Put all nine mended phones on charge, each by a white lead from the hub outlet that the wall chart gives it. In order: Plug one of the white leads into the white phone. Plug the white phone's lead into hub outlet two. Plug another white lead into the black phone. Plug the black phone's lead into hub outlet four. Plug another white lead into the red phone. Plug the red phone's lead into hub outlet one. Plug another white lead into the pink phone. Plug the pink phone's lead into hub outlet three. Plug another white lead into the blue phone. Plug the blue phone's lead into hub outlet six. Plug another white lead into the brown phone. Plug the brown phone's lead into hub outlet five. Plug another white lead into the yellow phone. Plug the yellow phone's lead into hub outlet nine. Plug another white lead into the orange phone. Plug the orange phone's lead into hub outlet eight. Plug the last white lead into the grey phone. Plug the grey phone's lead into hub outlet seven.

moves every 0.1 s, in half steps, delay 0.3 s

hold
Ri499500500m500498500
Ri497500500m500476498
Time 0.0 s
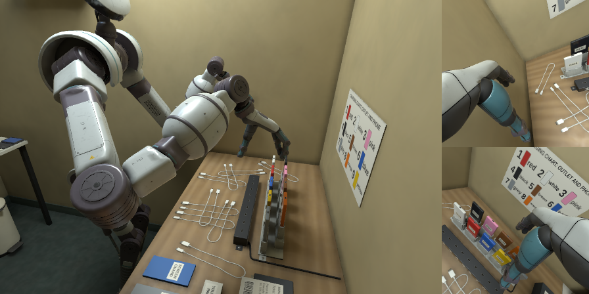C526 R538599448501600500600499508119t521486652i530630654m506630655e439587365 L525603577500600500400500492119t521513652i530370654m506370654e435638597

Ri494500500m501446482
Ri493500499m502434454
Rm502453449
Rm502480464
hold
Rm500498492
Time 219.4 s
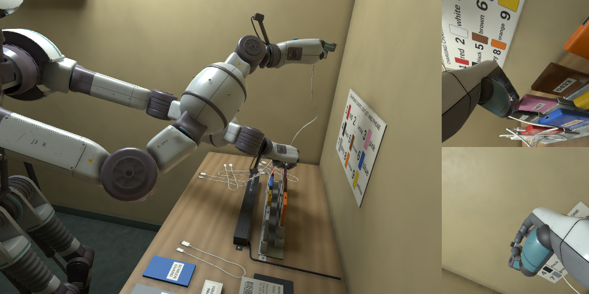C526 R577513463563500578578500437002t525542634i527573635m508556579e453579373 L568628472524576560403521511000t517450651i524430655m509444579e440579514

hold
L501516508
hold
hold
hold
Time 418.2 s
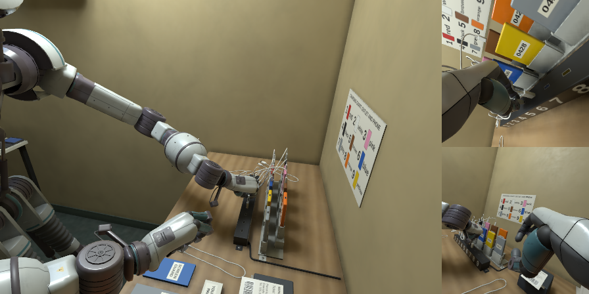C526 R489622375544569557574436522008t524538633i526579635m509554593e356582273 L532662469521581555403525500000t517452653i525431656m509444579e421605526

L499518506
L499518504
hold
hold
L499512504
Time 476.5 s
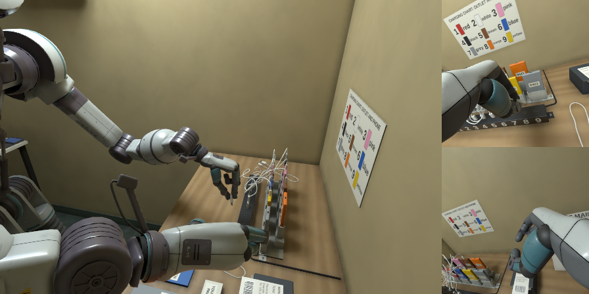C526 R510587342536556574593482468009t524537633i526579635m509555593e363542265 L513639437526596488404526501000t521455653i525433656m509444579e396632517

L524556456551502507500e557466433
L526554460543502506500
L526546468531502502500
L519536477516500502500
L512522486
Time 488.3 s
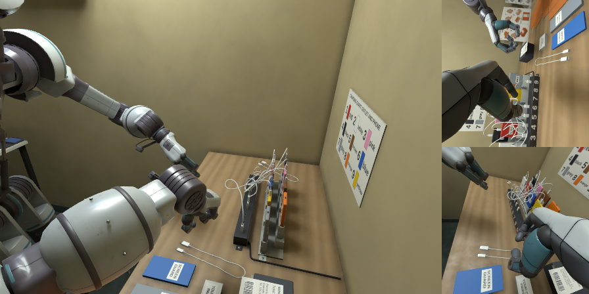C526 R485639399485598509562503578009t524537633i526579635m509555593e399588292 L477629463563576516458517589010t521464653i524420655m509446593e373610572

R477580548496480488500
R478572542496482488500
R481560533499486490500
R487542522499490494500
R492528515499494496500
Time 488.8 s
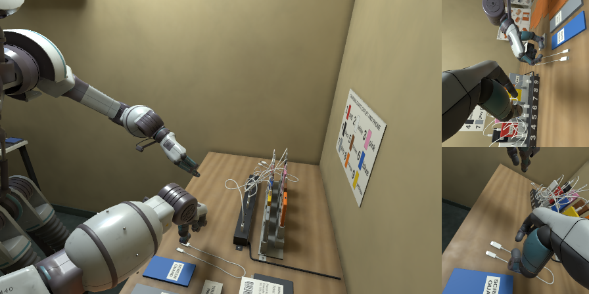C526 R479662412496600501543501590009t524537633i526579635m509555593e400600300 L477629463563576516458517589010t521464653i524420655m509446593e373610572

R497514507
hold
hold
hold
R495510505500502500500
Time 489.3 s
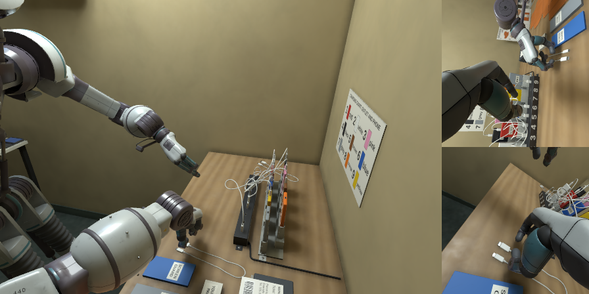C526 R477668416500600500539500592009t524537633i526579635m509555593e400603302 L477629463563576516458517589010t521464653i524420655m509446593e373610572

R487518508
R480528513500504500500
R480532513500506498500
R483534511500506498500
R491528505
R494522503
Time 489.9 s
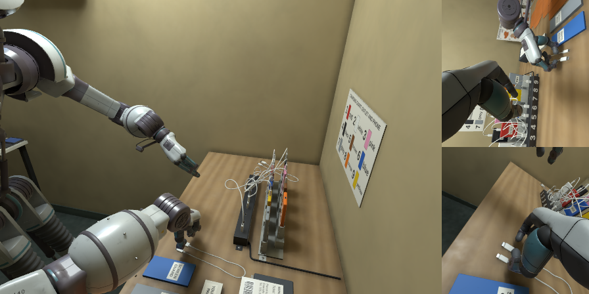C526 R474673418500600500541500591009t524537633i526579635m509555593e397606303 L477629463563576516458517589010t521464653i524420655m509446593e373610572

R498516500
hold
Rt500499502
hold
Rt500497503
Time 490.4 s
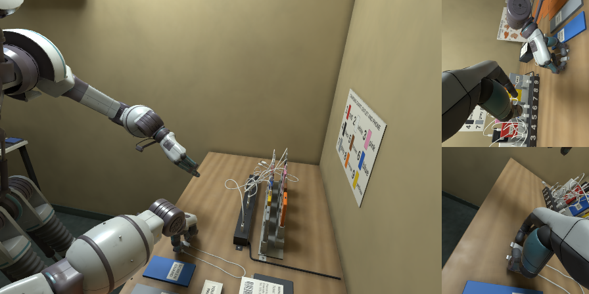C526 R472678419501600500543500590008t524539631i526579635m509555593e396608304 L477629463563576516458517589010t521464653i524420655m509446593e373610572

R500510498500500500500
R500508498t500496503
R498500498
R492492501t500496504
R479488509
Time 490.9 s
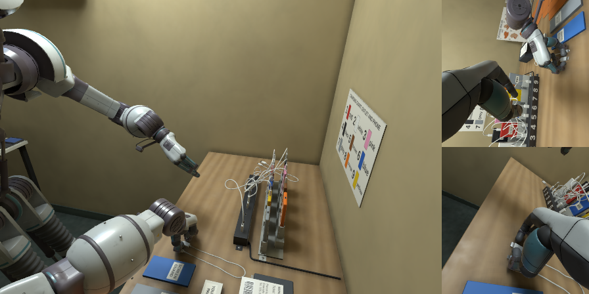C526 R472678419501600499543500590007t524539632i526579635m509555593e397608305 L477629463563576516458517589010t521464653i524420655m509446593e373610572

R466488515t500499501
R462498518t500501498 L498500500
R468508517t500502498
R487512508t500502498
R508510497
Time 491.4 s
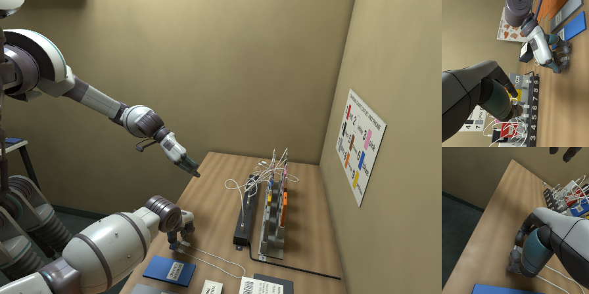C526 R467676422501600500543500590011t524535635i526579635m509555593e394609304 L477629463563576516458517589010t521464653i524420655m509446593e373610572

R519506489
R521504489
R523500489
R523500489
R523502489
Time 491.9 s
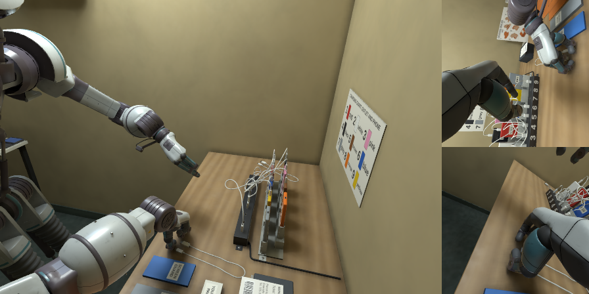C526 R467678422501600500543500590009t524537633i526579635m509555593e394609304 L477629463563576516458517589010t521464653i524420655m509446593e373610572

R519502491
R513504494
hold
R502504498
Rt500499501
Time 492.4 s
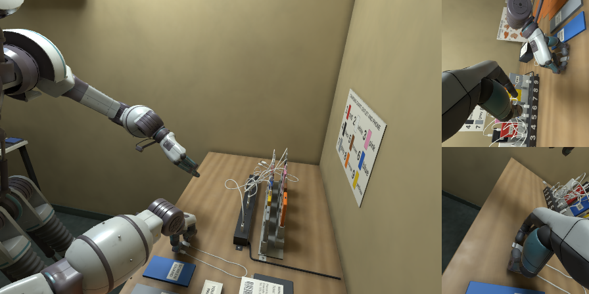C526 R472678419501600500543500590009t524538633i526579635m509555593e396608305 L477629463563576516458517589010t521464653i524420655m509446593e373610572

hold
hold
Rt500502500i500497500
Rt499504500i500495500
Rt500504500
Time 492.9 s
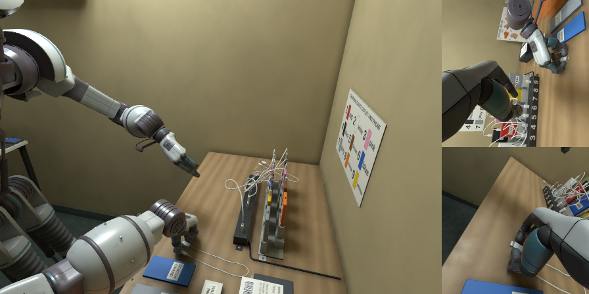C526 R472678419501600500543500590009t524538633i526579635m509555593e396608305 L477629463563576516458517589010t521464653i524420655m509446593e373610572

Rt500503500i501495500
Rt500499500i500498500
Rt500500499i500498499m500500499
Rt501504498i501496498m500499496
Rt501507497i501495497
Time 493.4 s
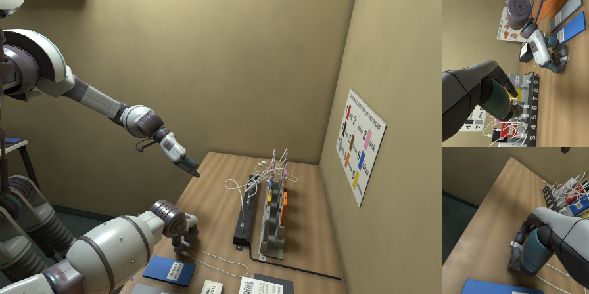C526 R472678419501600500543500590003t524541634i527574635m509555593e396608305 L477629463563576516458517589010t521464653i524420655m509446593e373610572

R500498500m500500496
R500496500t501507497i501493497m500500496
R500488502m500500496
R500478500m500500496
R502462500500504502500m500500496
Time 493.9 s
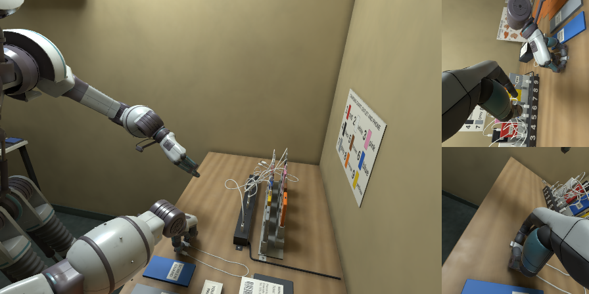C526 R472678419501600500543500590002t524542633i527573635m509554588e396608304 L477629463563576516458517589010t521464653i524420655m509446593e373610572

R504446499503508506500
R506428499507516509500m500500496e508474485
R508414497511528517500
R513402494515536522500
R513402492522540525500m500502499
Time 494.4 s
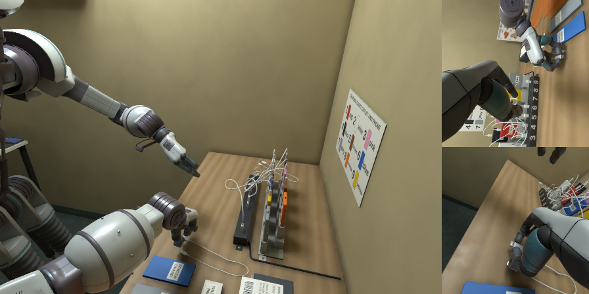C526 R473668419498600501547500588001t524542633i527573635m509554582e397604302 L477629463563576516458517589010t521464653i524420655m509446593e373610572

R517400491528542528500
R517400489533540530500
R517402489535538529500
R515406490538536527500
R514410488542534524500
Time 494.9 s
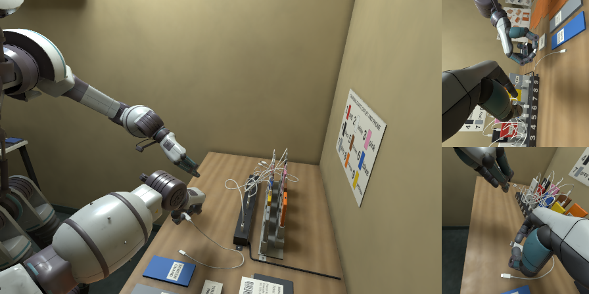C526 R476641418480595525575498566002t524542633i527573635m509556579e396598296 L477629463563576516458517589010t521464653i524420655m509446593e373610572

R514414488546534522500
R512418488547532519500
R511422490549530517500e456498476
R511424492550530513500
R509426493552530511500
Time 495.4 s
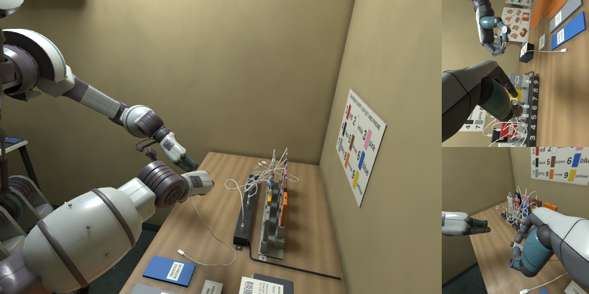C526 R479614417475571565593499537002t524542633i527573635m509556579e387595290 L477629463563576516458517589010t521464653i524420655m509446593e373610572

R505430493554530508500
R503432495553530506500
R504432497551528503500
R506430499543522502500
R506428499533516501500
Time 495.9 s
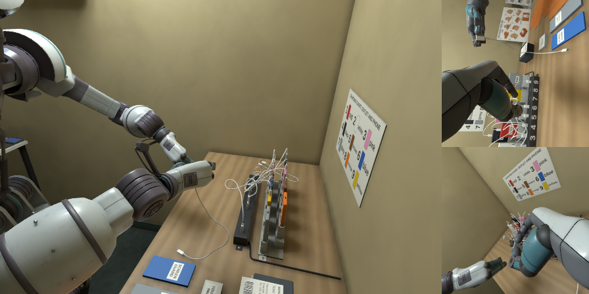C526 R482592416491530595599499510002t524542633i527573635m509556579e375599286 L477629463563576516458517589010t521464653i524420655m509446593e373610572

R504430499520510501500
R502436502510506501500
R502444502
R502452500 L497504494500504500500
R502458500 L492508485500508500500
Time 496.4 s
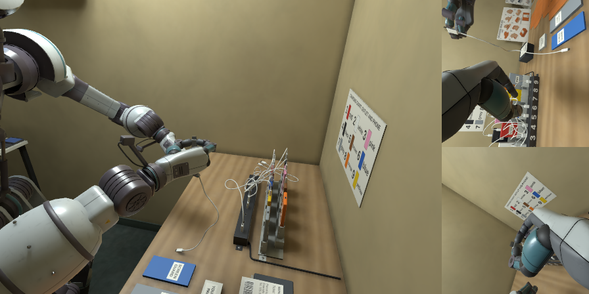C526 R484571415506501600600500494002t524542633i527573635m509556579e372609293 L477629463563576516458517589010t521464653i524420655m509446593e373610572

R500462500 L484516472500518500500
R500462500 L475526453500530500500
R500462500 L473536437500540500500
R502462500 L473546427500544500500
R502468500 L485554423498538502500
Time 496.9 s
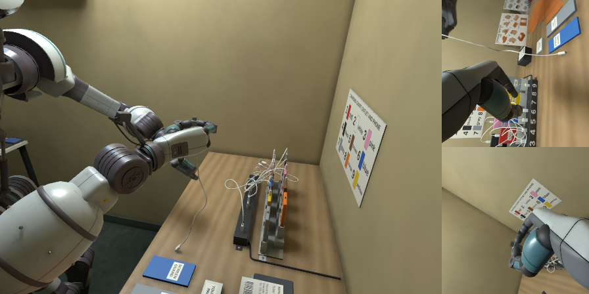C526 R484558415506500600600500494002t524542633i527573635m509556579e376609294 L474632458564576509467516593010t521464653i524420655m509446593e374609573

R502478500 L503560421498526502500
L518560427500516500500
R500504498 L525558436500508500500
R498508498 L525546452
R498510500 L518530469
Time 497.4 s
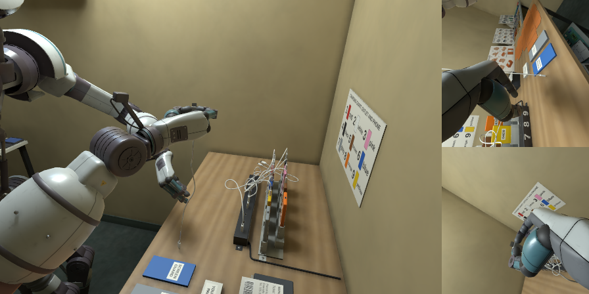C526 R484550415506500600600500494002t524542633i527573635m509556579e380607295 L471646437564576490497516599010t521463653i524420655m509446593e384611565

L510516484
hold
L500500498
hold
hold
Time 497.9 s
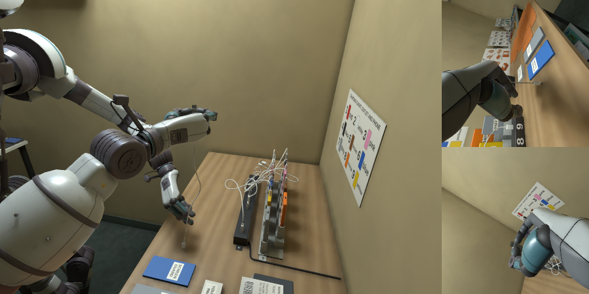C526 R484552415506500600600500494002t524542633i527573635m509556579e379608295 L476655427564576488499516599010t521464653i524420655m509446593e388615558

hold
hold
hold
hold
hold
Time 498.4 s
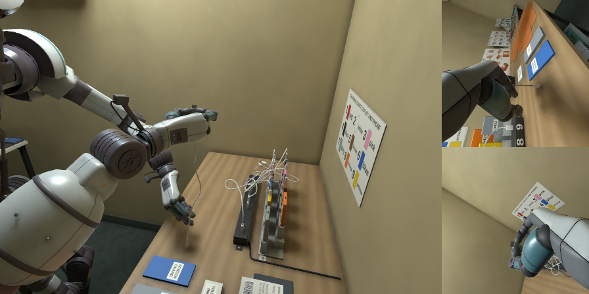C526 R484552415506500600600500494002t524542633i527573635m509556579e379608295 L476655427564576488499516599010t521464653i524420655m509446593e388615558

hold
hold
hold
hold
hold
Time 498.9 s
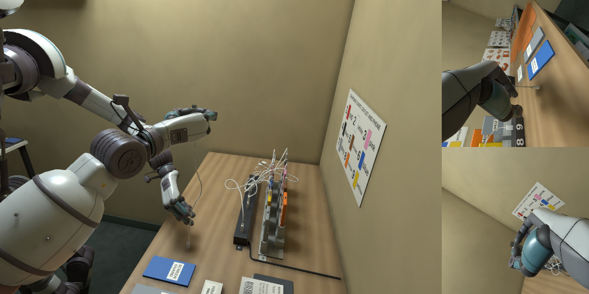C526 R484552415506500600600500494002t524542633i527573635m509556579e379608295 L476655427564576488499516599010t521464653i524420655m509446593e388615558

hold
hold
hold
L500502500500502502500
L493512497499506504500
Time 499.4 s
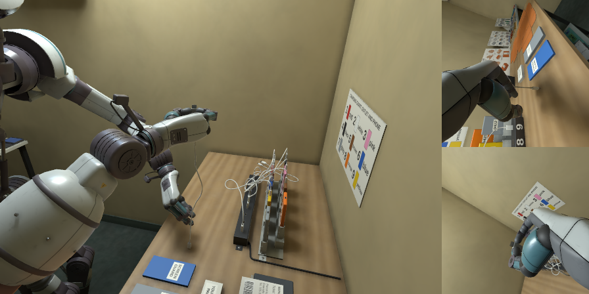C526 R484552415506500600600500494002t524542633i527573635m509556579e379608295 L476655427564576488499516599010t521464653i524420655m509446593e388615558

L487524492499510508500
R500502500 L481542481500514512500
L479552469500518514500
L484552458501514510500
L493544454501506506500
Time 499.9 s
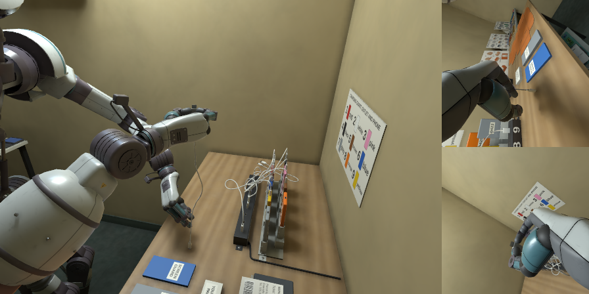C526 R484552415506500600600500494002t524542633i527573635m509556579e379608295 L474659425560579484504517599010t521464653i524420655m509446593e392612558

L504532461
L514522474
L520514485
L521512493
L518506495
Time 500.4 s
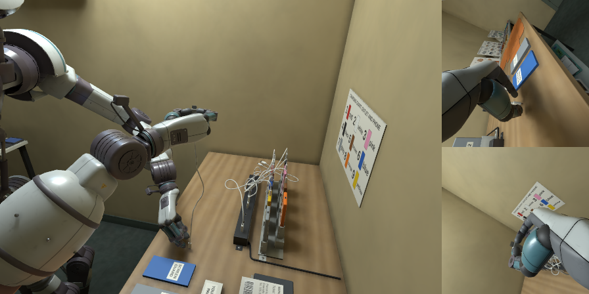C526 R484552415506500600600500494002t524542633i527573635m509556579e379608295 L472671415553582480510517598010t521463653i524420655m509446593e398614550

L512504496
hold
hold
hold
L500500500
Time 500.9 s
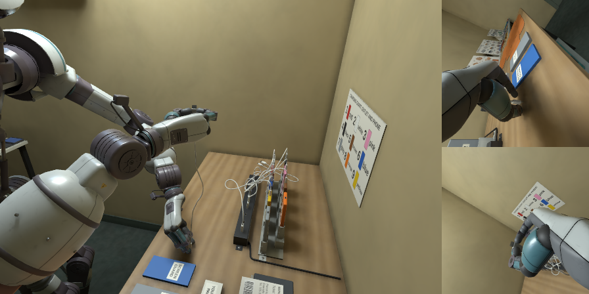C526 R484552415506500600600500494002t524542633i527573635m509556579e379608295 L476673413553582480510517598010t521464653i524420655m509446593e401613547

Lt500498500i500503500
Rt500506498 L502498500t500495500i500506500
L504494499500498502500t500495500i500506500
Lt500495500i501506500
Lt500495500i501506500
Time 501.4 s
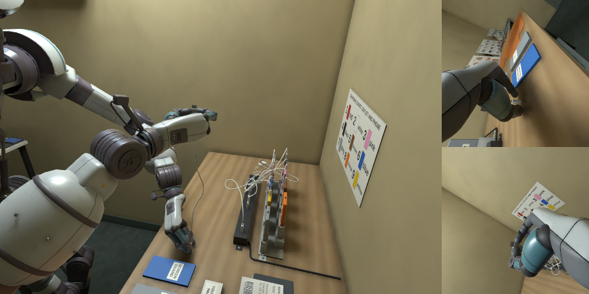C526 R484552415506500600600500494002t524542633i527573635m509556579e379608295 L476673413553582480510517598008t521463653i524421655m509446593e401613547

Lt500495500i501506500
Lt500495500i501506500
Lt500499500i500503500
Lt501496499i501506498m500500499
Lt501492497i501509496m500500496
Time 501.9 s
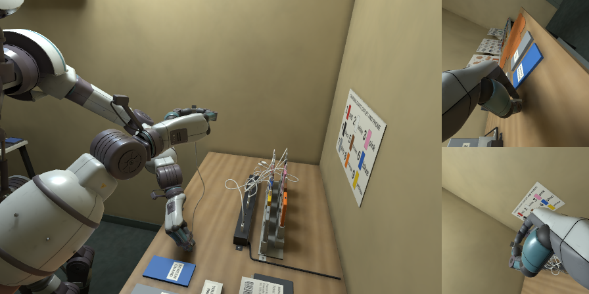C526 R484552415506500600600500494002t524542633i527573635m509556579e379608295 L477673413552583481509517598000t521455654i525430656m509446593e401613547

Lt501489496i502511495
Lt501492497i501508497
Lt500498500i500503500m500500502
Lt500501501i500500501m500500503
Lt500502500i500499500
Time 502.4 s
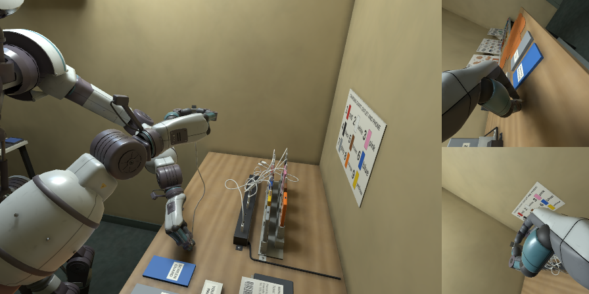C526 R484552415506500600600500494002t524542633i527573635m509556579e379608295 L477673413552583481509517598000t521454653i525432655m509446589e401613547

Lt500501500
Lt500501500i500499500
Lt501503500i500497500
Lt500506500i499493500
Lt500505500i499493500m500500501
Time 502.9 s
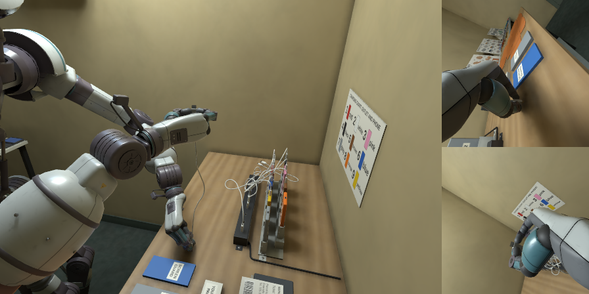C526 R484552415506500600600500494002t524542633i527573635m509556579e379608295 L477673413552583481509517598000t521457654i524430656m509446592e401613547

Lt500502500i499495500
hold
hold
hold
hold
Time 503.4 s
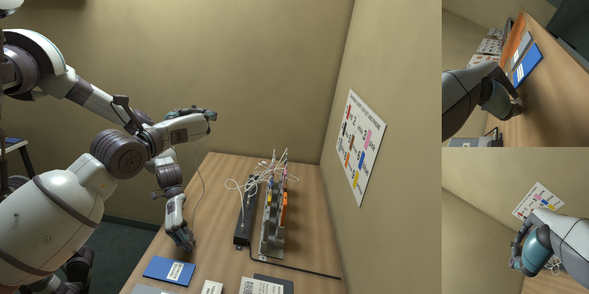C526 R484552415506500600600500494002t524542633i527573635m509556579e379608295 L477673413552583481509517598007t521462654i523423656m509446593e401613547

hold
hold
hold
L496500501
L492500501
L492500501
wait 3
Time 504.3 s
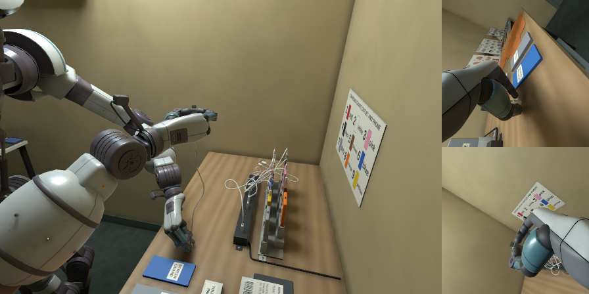C526 R484552415506500600600500494002t524542633i527573635m509556579e379608295 L476673413552583481509517598007t521461654i523423656m509446593e400614547

Lt501494500i501506500
Lt500493500i501507500
Lt500493499i501508499
Lt500494499i501508499
Lt500497500i501505500
Lt501497499i501504499
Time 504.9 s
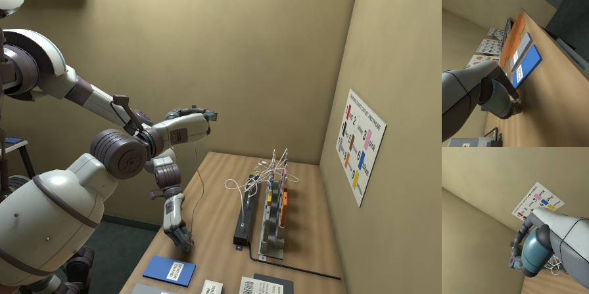C526 R484552415506500600600500494002t524542633i527573635m509556579e379608295 L476673413552583481509517598000t521456654i524428656m509446593e400614547

Lt501492497i501508496m500500497
Lt501489496i501510495m500501496
Lm500500496
Li502511497m500500496
Lm500500496
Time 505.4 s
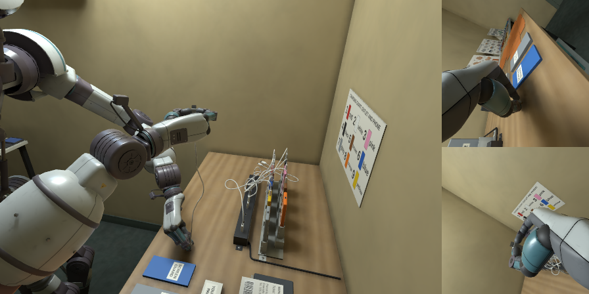C526 R484552415506500600600500494002t524542633i527573635m509556579e379608295 L476673413552583481509517598000t521454653i524432655m509446591e400614547

Lm500500496
hold
Lm500500496
hold
Lt501495499i501505498m500500499
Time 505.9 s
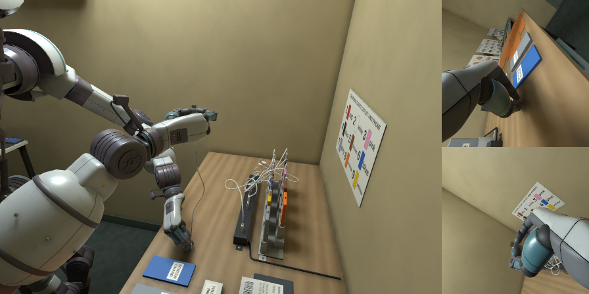C526 R484552415506500600600500494002t524542633i527573635m509556579e379608295 L476673413552583481509517598000t521453653i525432655m509446584e400614547

Lt500499500i500501500m500500502
Lt500501500i500499500
Lm500500502
Lt500501500i500499500
Lt500501500i500499500
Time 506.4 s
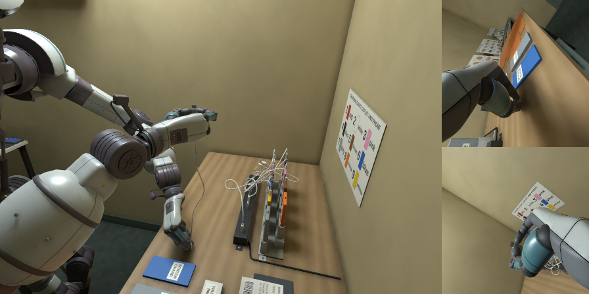C526 R484552415506500600600500494002t524542633i527573635m509556579e379608295 L476673413552583481509517598000t521454653i525430656m509446583e400614547

Lt500505500i499495500
Lt501509500i499491499m500500504
Lm500500506
Lt500504500i499495500m500500506
Lm500500503
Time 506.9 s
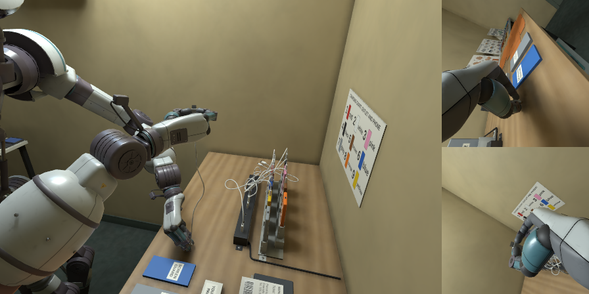C526 R484552415506500600600500494002t524542633i527573635m509556579e379608295 L476673413552583481509517598001t521458653i524427655m509446584e400614547

Lm500499503
hold
hold
L502500500
Rt502506499i502492496 L506500499
L506500499
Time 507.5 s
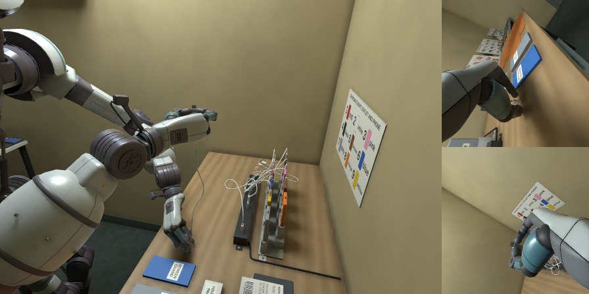C526 R484552415506500600600500494002t524542633i527573635m509556579e379608295 L476673413552583481509517598011t521464653i523420655m509445593e400614547

L504500499
Rt501507497
hold
hold
hold
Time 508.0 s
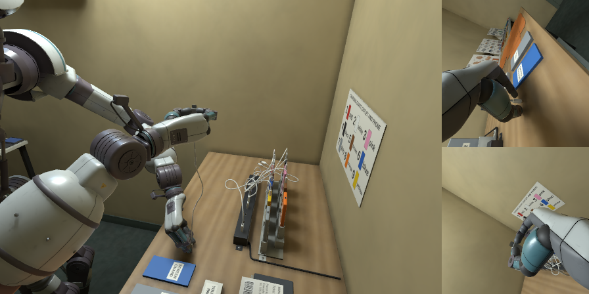C526 R484552415506500600600500494002t525541634i528572635m509556579e379608295 L477673413552583481509517598011t521464653i523420655m509445593e401613547

L503502495500498498500t500497500i500505500
L507504493t501495500i501506500
L505502493500498498500t500495500i501507500
Lt500496500i501507500
Lt500496500i501506500
